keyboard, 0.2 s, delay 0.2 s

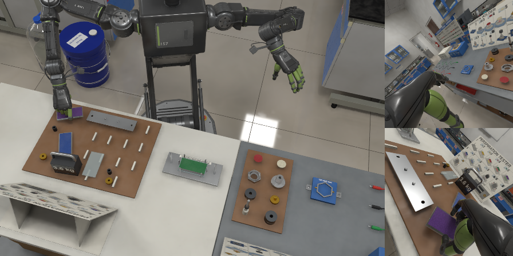R -522 1468 1062, 1 100 -1, 23 -2 -97, 33, tips 15 14 110, 15 79 110, 6 45 63, -10 43 56, -22 42 51. L 398 1239 1055, 16 97 -20, -59 26 77, 96, tips 15 12 123, 21 -106 124, 4 -106 125, -13 -107 122, -28 -104 102. Base. Camera 1510, 1 83 56, 100 -2 0

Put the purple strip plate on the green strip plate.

R> d26 r9 s21 e2 x15 thumb 1 1 0 middle 0 1 -1
